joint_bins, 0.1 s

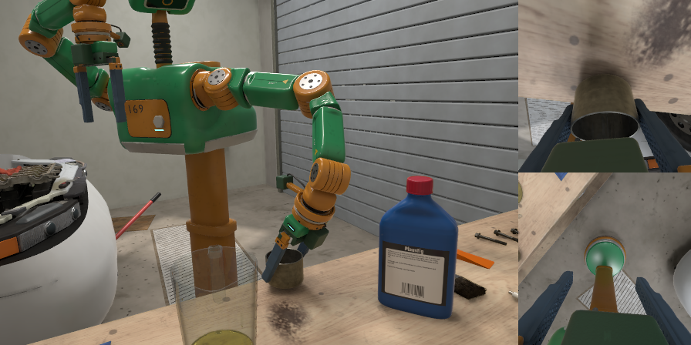R joints 127 2 -83 82 -54 102 -94, 278 29 339, 0 0 -100, 0 -100 0, 80. L joints 42 89 -83 74 -54 72 -141, 196 368 37, -17 -47 -87, 94 -34 0, 71. Torso joints 870. Camera 813 649 382, -86 -45 -22, -45 89 -5

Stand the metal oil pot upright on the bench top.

128 128 128 128 128 128 128 255 126 126 127 125 129 126 125 196 128
